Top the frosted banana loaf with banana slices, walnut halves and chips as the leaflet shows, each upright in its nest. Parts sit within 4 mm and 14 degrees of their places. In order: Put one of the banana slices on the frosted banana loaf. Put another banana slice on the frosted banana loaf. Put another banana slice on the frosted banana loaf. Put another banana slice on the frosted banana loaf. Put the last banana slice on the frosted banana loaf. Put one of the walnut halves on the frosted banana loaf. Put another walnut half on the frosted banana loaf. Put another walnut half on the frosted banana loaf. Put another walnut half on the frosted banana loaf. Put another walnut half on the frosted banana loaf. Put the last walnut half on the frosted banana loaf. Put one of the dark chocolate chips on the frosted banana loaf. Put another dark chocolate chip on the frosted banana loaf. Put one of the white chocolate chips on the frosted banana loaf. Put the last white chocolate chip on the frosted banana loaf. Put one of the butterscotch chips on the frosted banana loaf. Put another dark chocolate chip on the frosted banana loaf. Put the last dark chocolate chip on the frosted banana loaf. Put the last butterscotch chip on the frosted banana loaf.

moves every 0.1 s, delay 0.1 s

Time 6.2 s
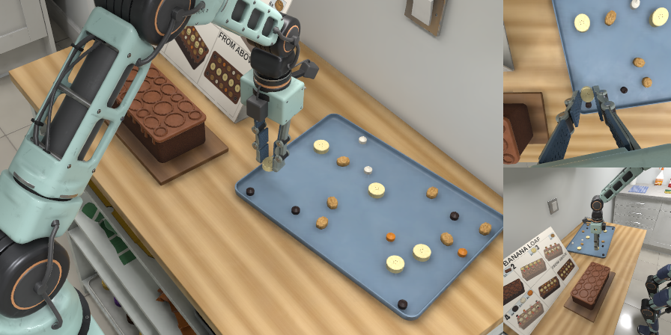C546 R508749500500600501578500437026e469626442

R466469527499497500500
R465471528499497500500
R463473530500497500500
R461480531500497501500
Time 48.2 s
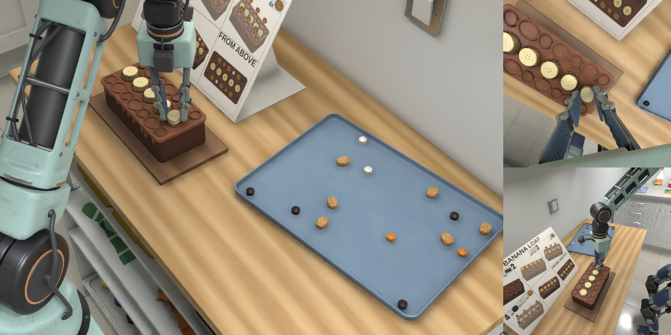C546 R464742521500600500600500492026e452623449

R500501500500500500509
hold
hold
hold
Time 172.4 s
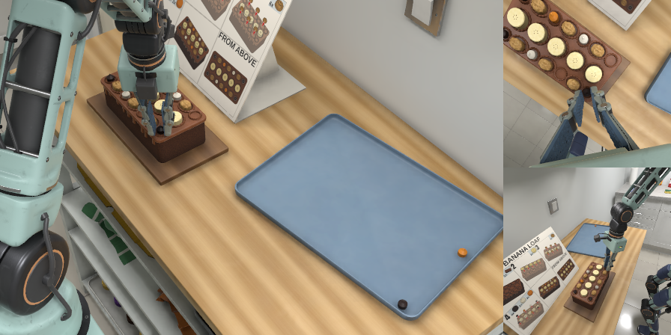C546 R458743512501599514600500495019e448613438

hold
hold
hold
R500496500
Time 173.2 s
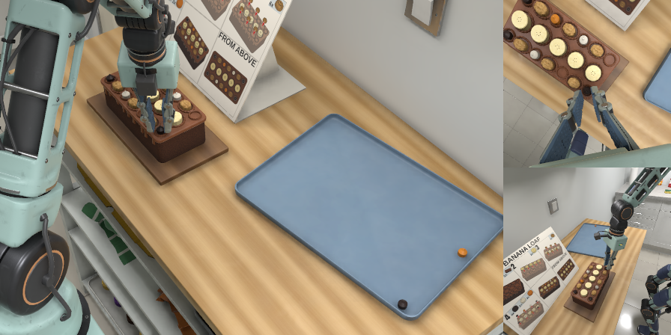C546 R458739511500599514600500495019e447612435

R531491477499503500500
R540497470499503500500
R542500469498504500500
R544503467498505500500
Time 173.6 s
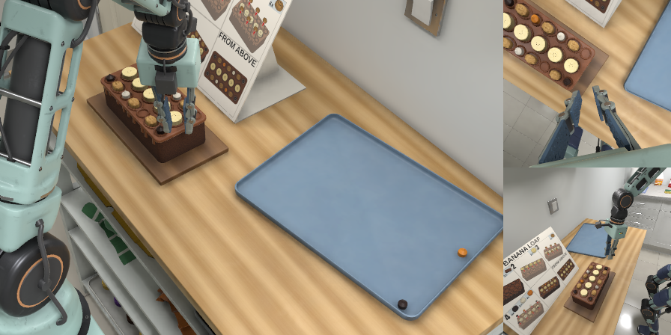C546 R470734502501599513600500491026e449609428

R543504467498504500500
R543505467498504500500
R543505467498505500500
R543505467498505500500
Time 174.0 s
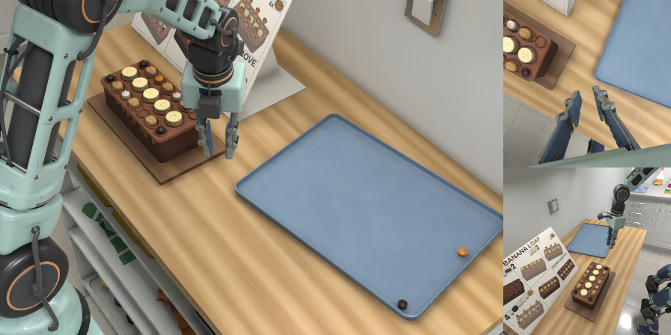C546 R489735488501599511599500484026e454608422

R543505467498505500500
R542506468498505500500
R543507467498505500500
R544508467498505500500
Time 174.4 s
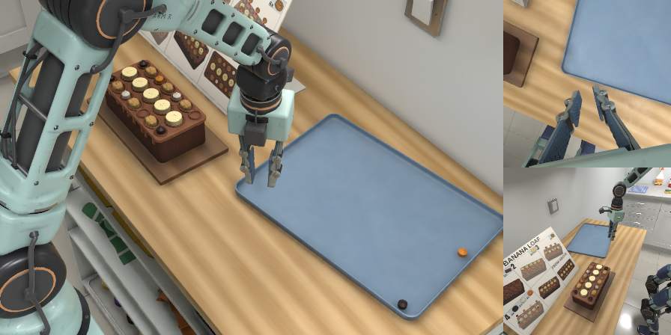C546 R507738473501600508597501477026e461610419

R543507468498505500500
R543508468497505500500
R543509467498505500500
R542509468498505500500
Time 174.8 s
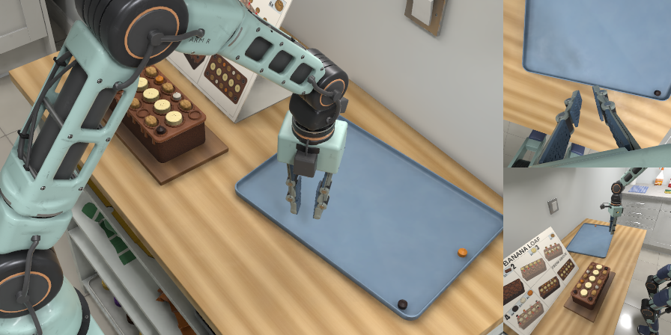C546 R526741458501600505595501470026e471614416

R543509467498505500500
R542510468498505499500
R543510467498505499500
R540509470499504500500
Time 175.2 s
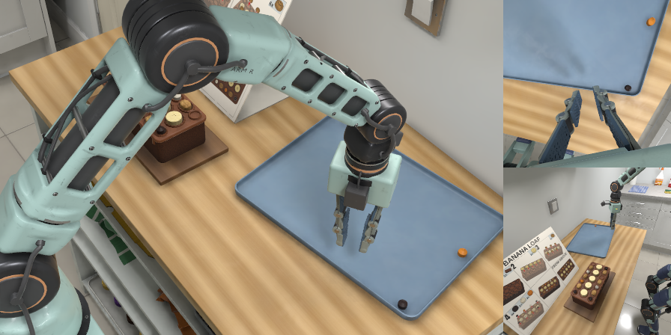C546 R545745444500600502593501463026e482621413

R537509472499504500500
R530511477
R520512485499502499500
R512512491
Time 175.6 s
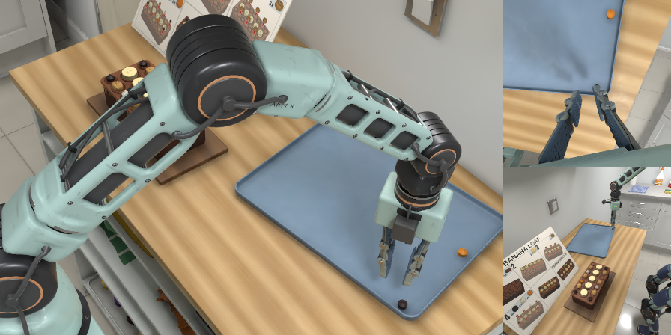C546 R560749432500600501591501458026e492629410

R505509497
R502505499
hold
hold
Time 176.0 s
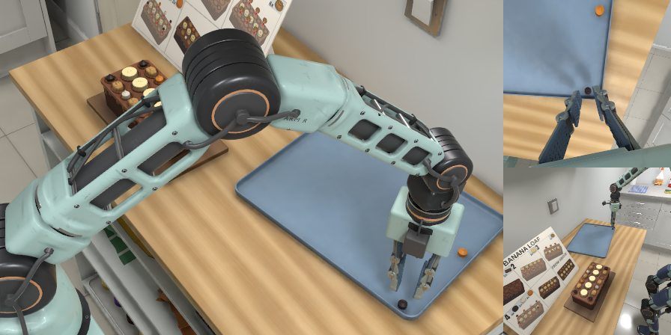C546 R564753429500600500590500457026e494632409

hold
R500504501
R500509501
R500512500
R500513500
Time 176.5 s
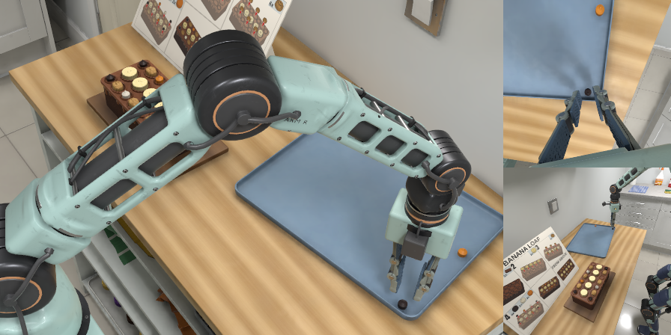C546 R564755430500600500590500457026e495633410

R500513500
R500511500
R500508500
R500505500
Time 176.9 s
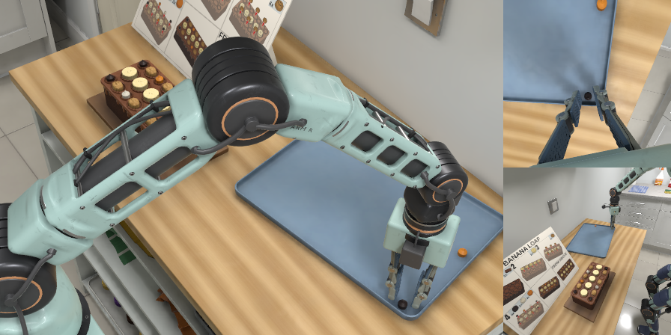C546 R564761430500600500590500457026e497636410

hold
R500501500
R500500500500500500486
hold
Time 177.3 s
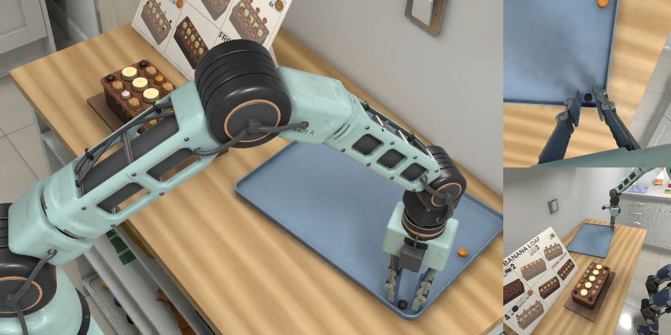C546 R564762430500600500590500457026e498636410

R500501500
hold
hold
hold
R500497500
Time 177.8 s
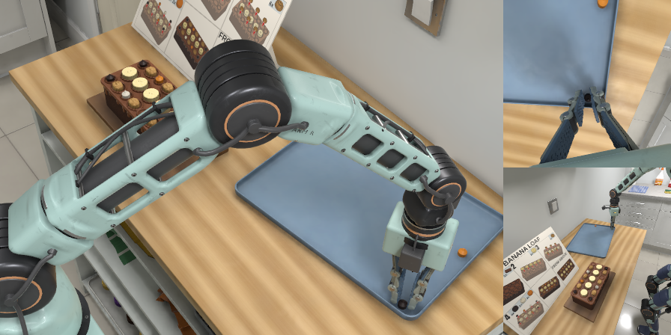C546 R564762430500600500590500457015e498637410

R500492500
R499483501500501500500
R497476503500502500500
R488476513500505500500
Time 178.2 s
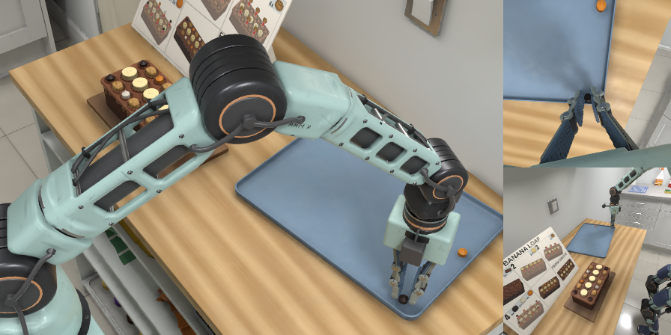C546 R563757430500600500590500456015e496635410

R478480524500508500500
R469484532500510501500
R465487536500512501500
R464489538500513500500
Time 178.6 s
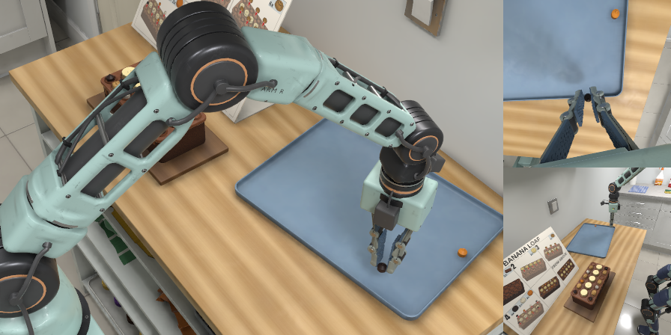C546 R553749441500600500583500445015e488627414

R464489539500514500500
R464489538500515501500
R464490538500515501500
R464490538500515501500
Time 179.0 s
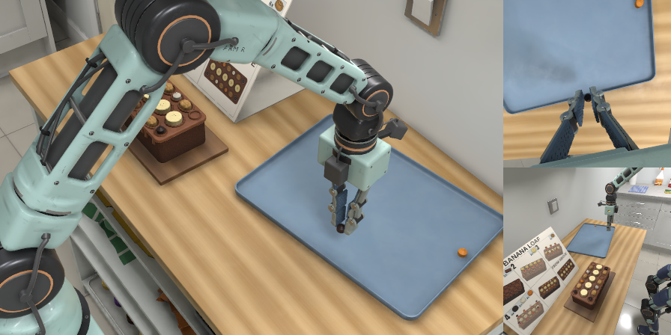C546 R538744458500600500570500428015e478621422

R464490538500515501500
R464491538501516500500
R464492538501516500500
R463492539500516501500
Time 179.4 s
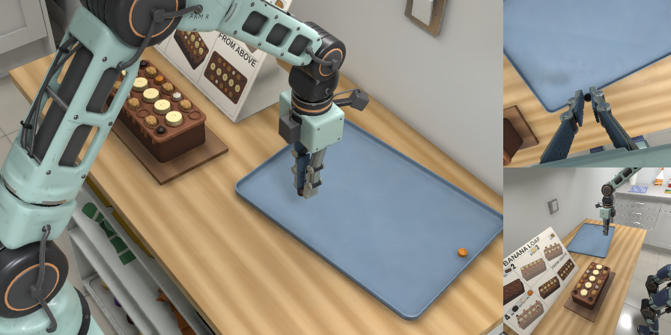C546 R522740474501600500551500414015e468617429

R464493539500515501500
R465494538500515500500
R465493537501515500500
R463494538501515501500
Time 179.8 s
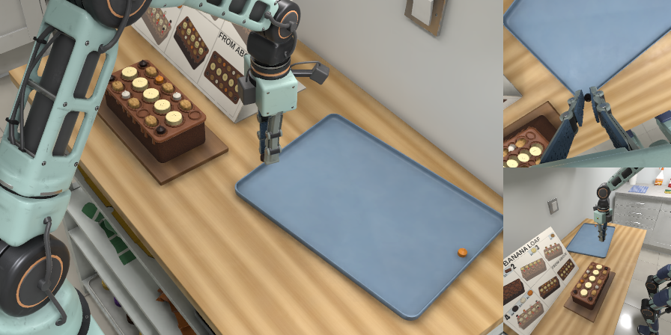C546 R507737491500600500529500404015e459617436

R463494538500515501500
R463495539500514500500
R463496539500514500500
R467498536501512500500
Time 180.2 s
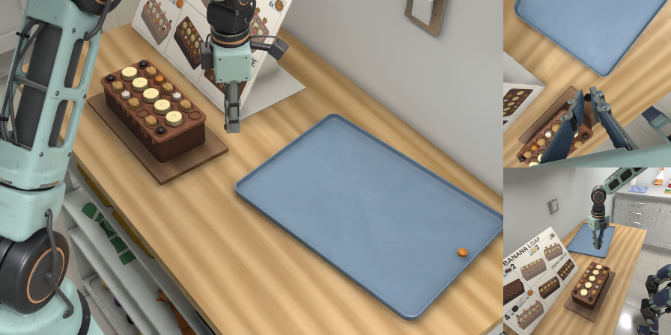C546 R491734508500600500508500400015e451618444

R469501533501511501500
R474504527501509501500
R480507521500506500500
R488507513500504500500
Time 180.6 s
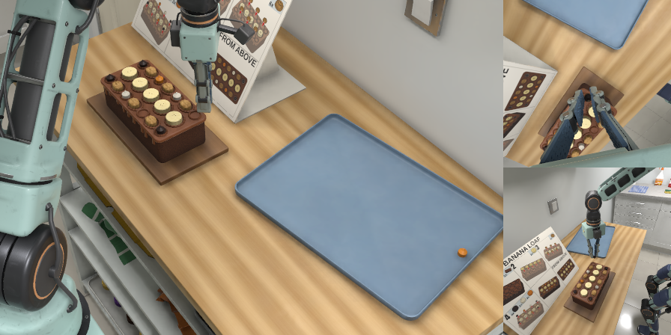C546 R478735522500600500492500400015e445622451

R494506507
R498503503501501500500
hold
hold
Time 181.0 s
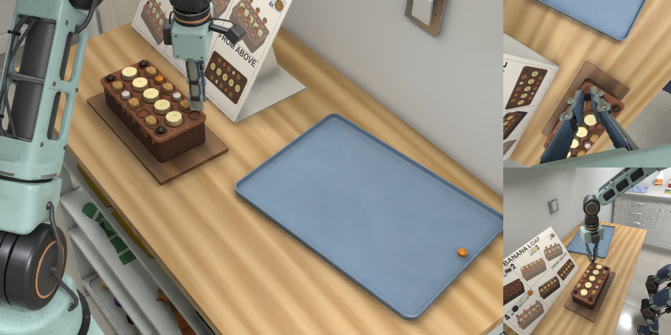C546 R476737525500600500489500401015e444624454

hold
R501504499
R501507499
R500509500
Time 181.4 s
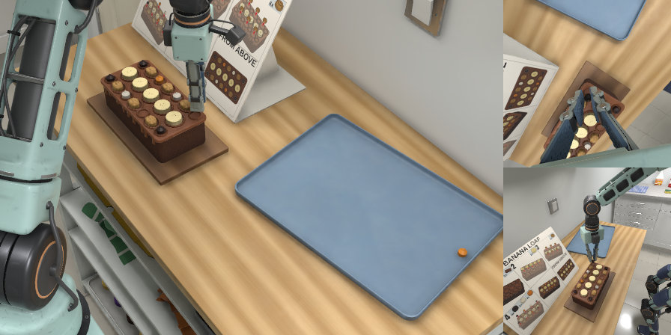C546 R476738524500600500489500401015e444624454

R500509500
R500509500
R500507499
R500505499
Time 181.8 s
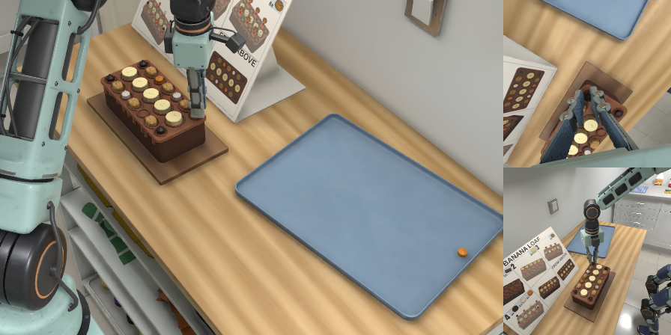C546 R476742524500600500489500401015e444626456

R500503500
hold
R501501501500500500504
hold
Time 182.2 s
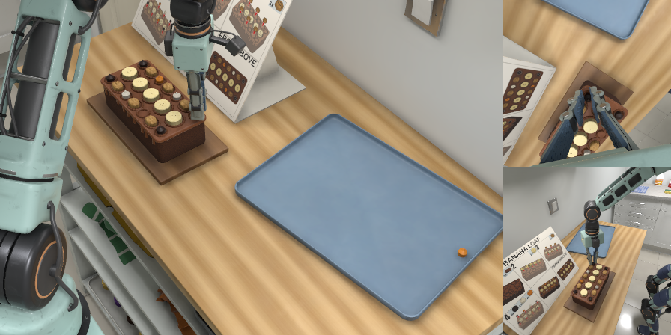C546 R476743524500600500489500401015e444626456

R500501500
hold
hold
hold
hold
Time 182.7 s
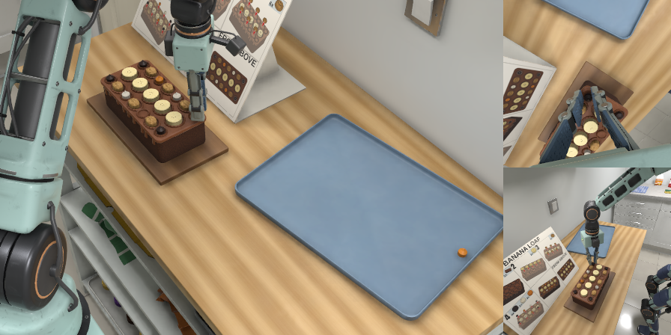C546 R476743524500600500489500401019e444627456

R500496500
R501491500
R503482498
R507477495500501500507
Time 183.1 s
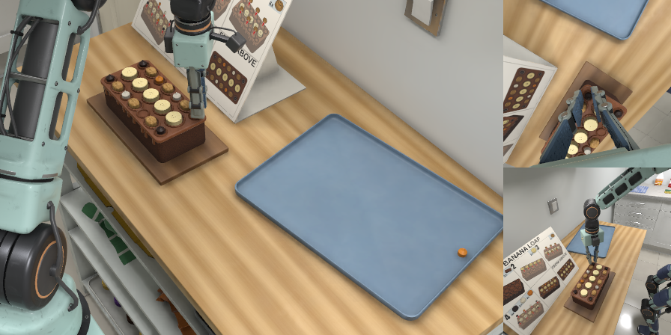C546 R476741524500600500489500401019e444626456

R520481488500502500500
R534490480500503500500
R543497476500504500500
R547501473500504500500
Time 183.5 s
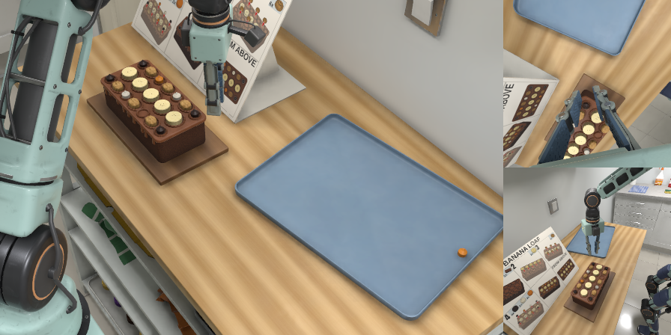C546 R487734518500600500486500401026e447622451

R547503473500504500500
R548504472500505499500
R548504472499505499500
R547505473499505499500
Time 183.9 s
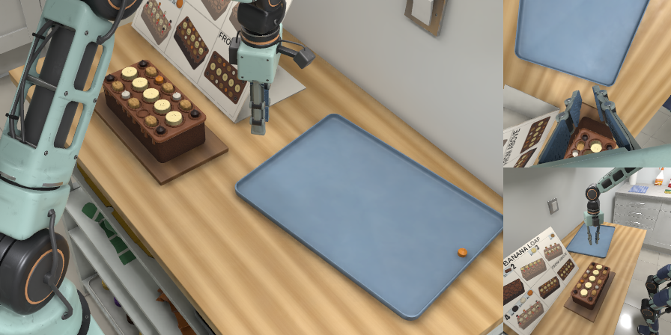C546 R507735505501600500479500402026e455622447

R548506473500505499500
R547506472500505499500
R547506472500505499500
R548506472500505499500
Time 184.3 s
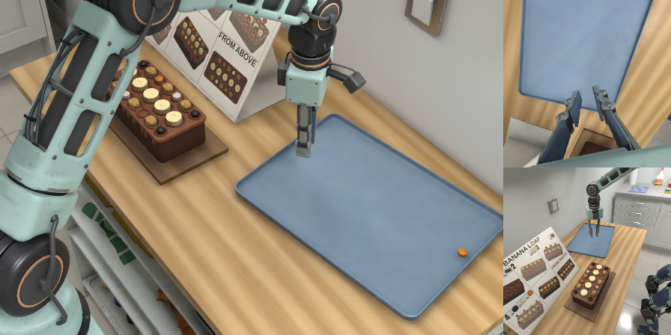C546 R528737493501600500472500404026e465625445

R547507473500505500500
R546507473500506499500
R546508474500506499500
R547509473500505499500
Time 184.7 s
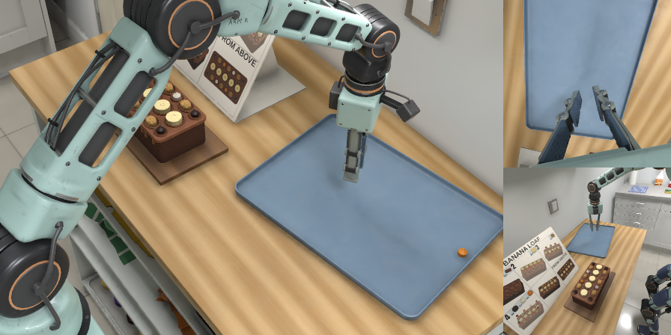C546 R548741481502600499464500407026e477632442

R547510472500505499500
R547510472500505499500
R546509474500504499500
R547510474500504499500
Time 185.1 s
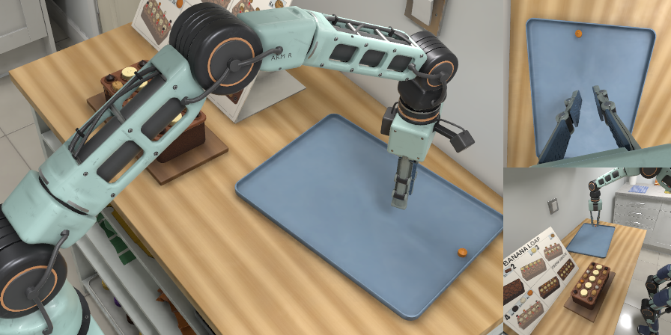C546 R569745469502600499457500410026e489642438

R544510475500504499500
R540510476500504499500
R532511481500503499500
R524513487500502499500
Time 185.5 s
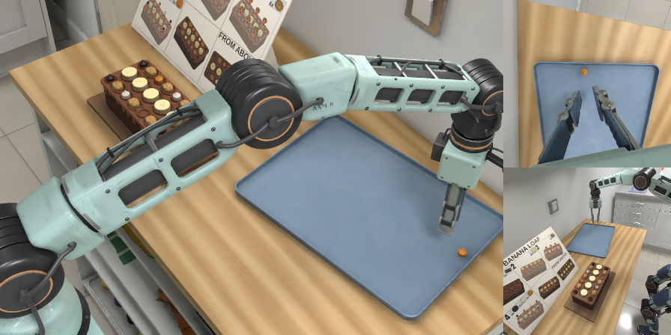C546 R587749458502600499452500412026e502659432

R514512493500502499500
R506509497
R503504500
R501501501
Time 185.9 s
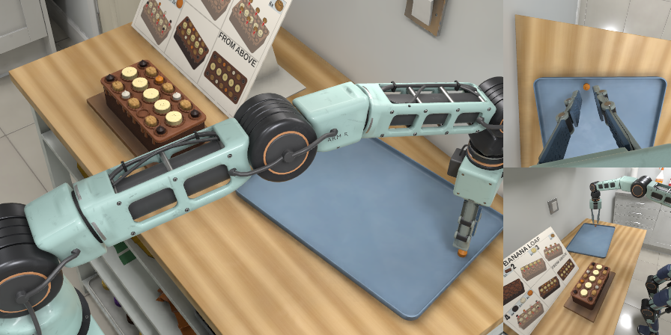C546 R592754455502600499450500413026e507671429

R500501500
hold
hold
R500504500
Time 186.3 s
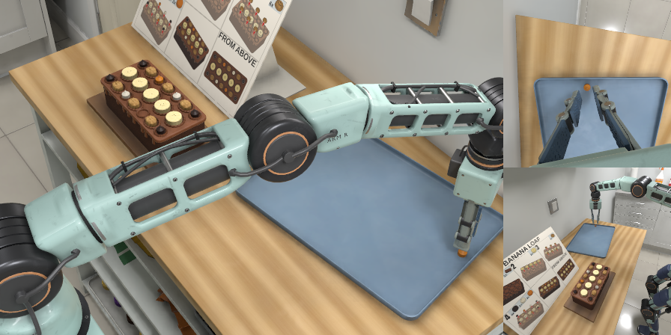C546 R592754455503600499450500413026e507671429

R500508500
R500512500
R501513500
R501513500
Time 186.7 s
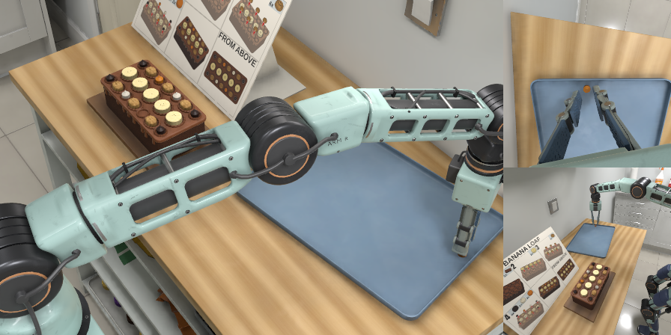C546 R592758455502600498450500413026e508672429

R500511500
R500508500
R500505501
R500503500
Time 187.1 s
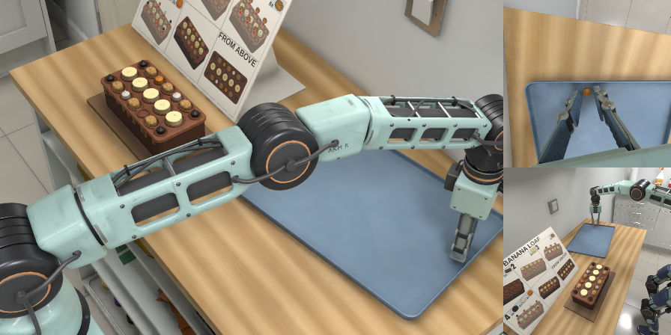C546 R592762455503600498450500413026e508675429

hold
R500500500
hold
R500500500500500500486
hold
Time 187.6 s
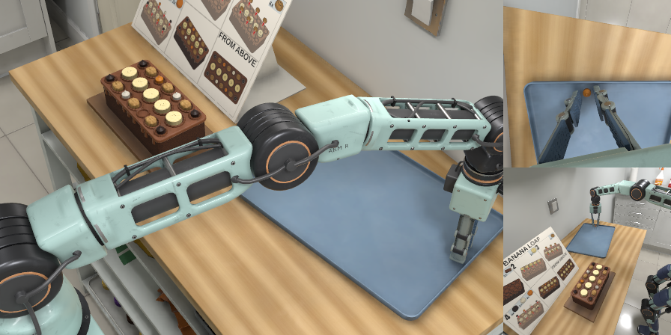C546 R592762455503600499450500413026e508675429

hold
hold
hold
hold
R500496500
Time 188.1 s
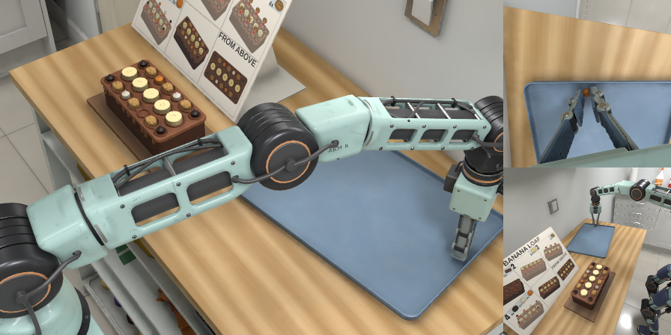C546 R592762455503600499450500413015e508675429

R500491501
R499482501
R495475503
R481476509
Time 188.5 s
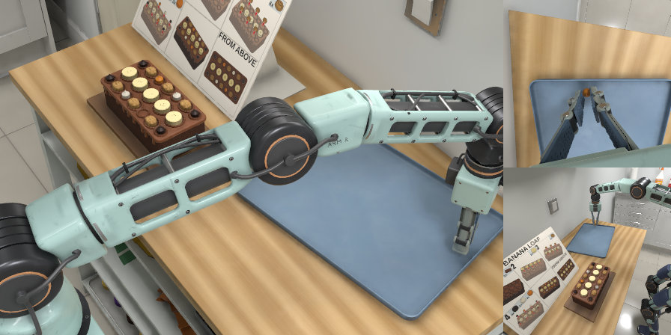C546 R592757455503600499450500413015e508673429

R466482516
R456486521499501500500
R452488522
R451489522500501500500
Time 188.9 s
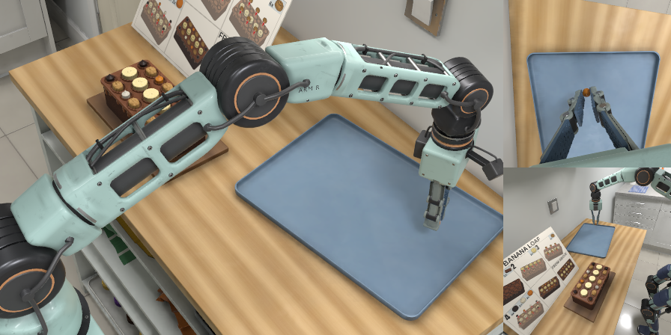C546 R577749463503600498449500414015e498653435

R450489524
R451490523500501501500
R451491523
R451491523499501501500
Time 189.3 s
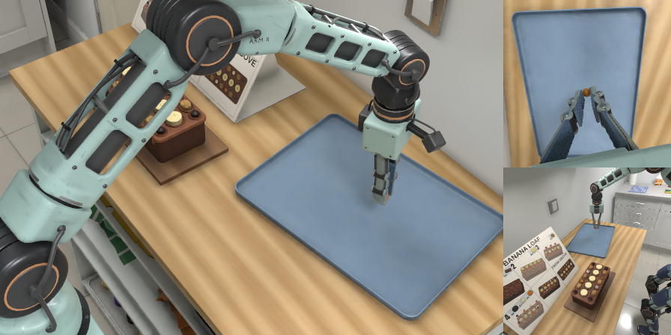C546 R555745473504600499448501415015e483636440

R450490524499501501500
R451491524500501501500
R450492524500501501500
R450492524500502501500
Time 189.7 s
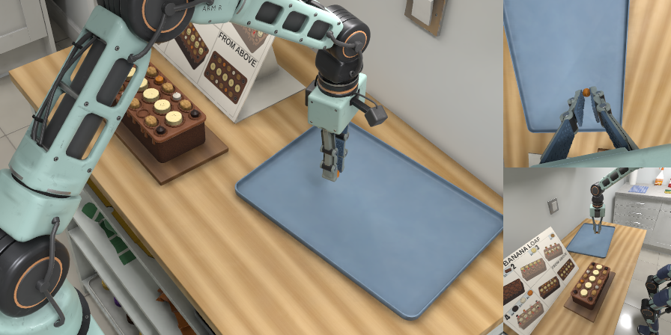C546 R534741484504600498447501415015e469627443

R451492524
R451492523
R451493524500501501500
R451493524
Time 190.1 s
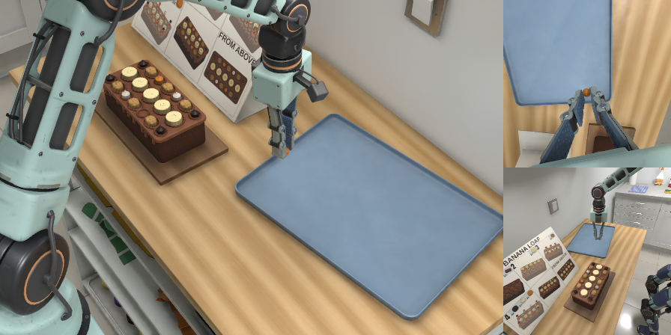C546 R512737495504600499446501416015e456621444

R451494523499501501500
R451494524
R451495524500501501500
R450496524
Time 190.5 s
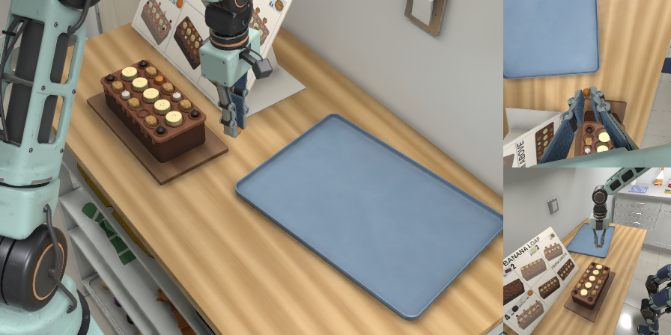C546 R491734505503600498444500417015e445618446

R450497524500501500500
R450499525500501500500
R451502524500501501500
R453503523
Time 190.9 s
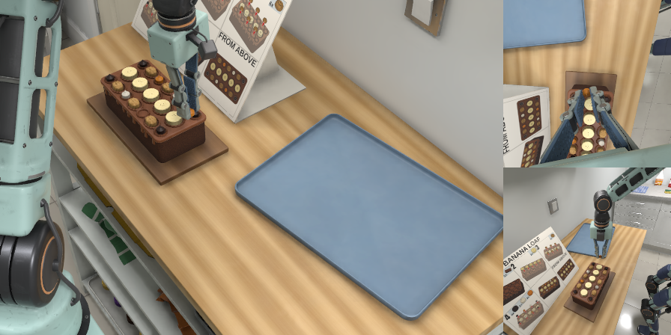C546 R469733516503600498443500418015e436618448

R457503521
R465505517500501500500
R472506513
R482507509
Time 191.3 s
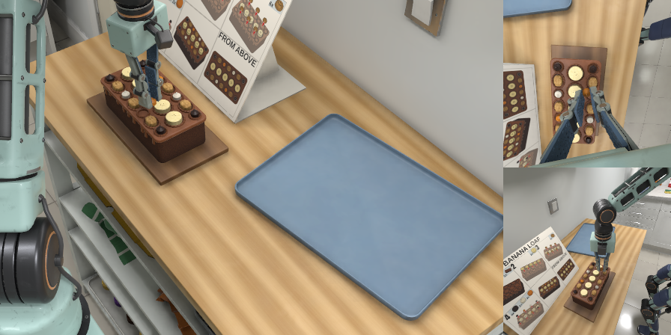C546 R452735525503600497442500419015e428621453

R491506505
hold
R499501500
hold
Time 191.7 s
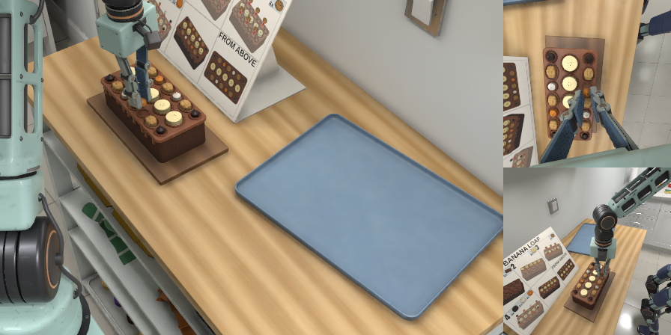C546 R448737527503600497442500419015e426623455

R500500500
R500501500
R500504500
R500506500
R500508500
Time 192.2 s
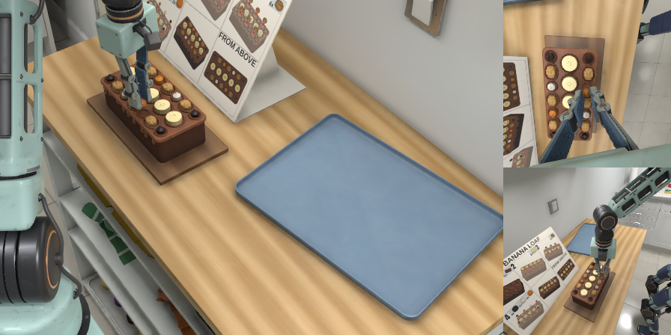C546 R448738526503600498442500419015e426623455

R500509500
R500509500
R500507500
R500505500
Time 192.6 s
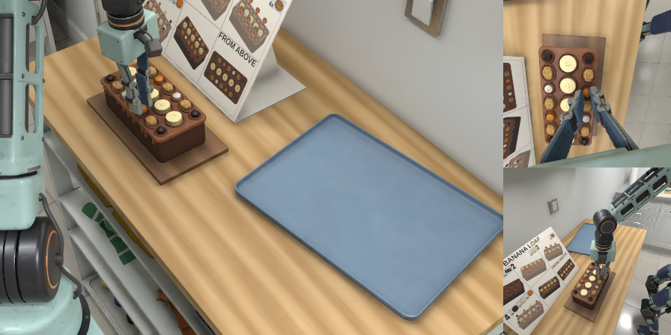C546 R448742527503600498442500419015e427624456

R500503500
hold
R500501500500500500504
hold
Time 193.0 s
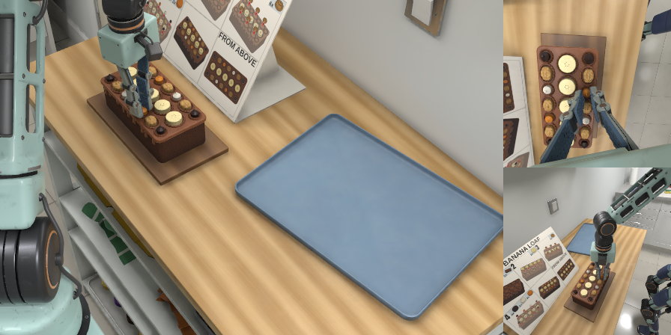C546 R448743526503600498442500419015e427625457

hold
hold
hold
hold
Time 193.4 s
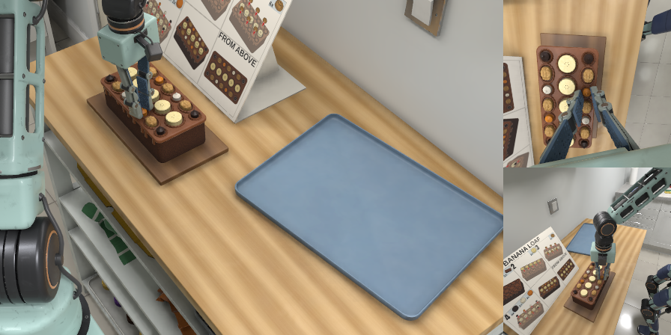C546 R448743526503600498442500419019e427625457

R500497500
R500493500
R500485500
R500478500501500500540
